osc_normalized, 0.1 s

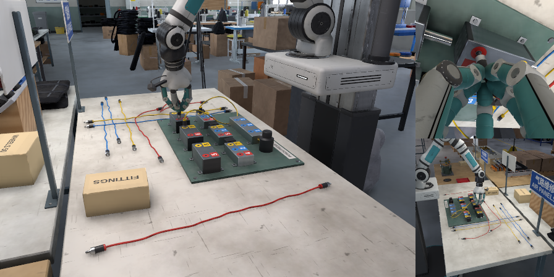R 485 -111 102, -13 -25 -96, -46 -84 28, 7, tips 0 -12 147, 12 -4 147, 6 9 147, -7 9 147, -12 -4 147. Base. Camera 755 945 437, -31 -87 -39, -94 34 0

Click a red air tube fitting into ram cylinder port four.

[0.003, 0.007, -0.001, 0.037, -0.014, -0.001, 1.00, 0.000, 0.000, 0.000, 0.000, 0.000, 0.000, 0.000, 0.000, 0.000, 0.000, 0.000, 0.000, 0.000, 0.000, 0.000, 0.000, 0.000, 0.000]
